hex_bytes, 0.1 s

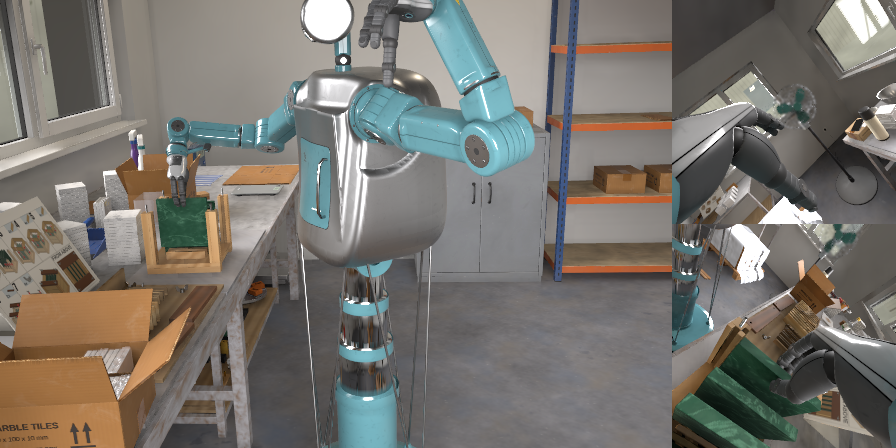R -477 457 1900, 0 100 0, -1 0 -100, 9, tips 15 35 124, 23 59 126, 7 59 125. L 60 35 960, -25 86 -45, 29 51 81, 96, tips 15 12 123, 21 -106 124, 4 -106 125. Base. Camera 666, -1 27 96, 100 3 0

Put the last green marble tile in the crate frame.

800804817800800800FFF800800800800800800800800800800800800800800800000800800800800800800800800800800800800
